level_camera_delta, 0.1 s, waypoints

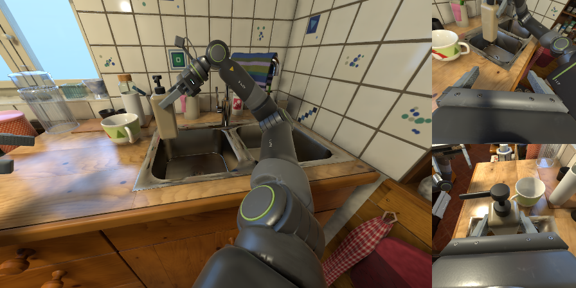R -162 129 455, -79 58 -20, -25 0 97, 62. L -357 149 209, 73 43 53, 62 -10 -78, 110. Camera 313, 0 54 84, 100 0 0

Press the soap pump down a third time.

R479466485500493502490 L464492465498486507500
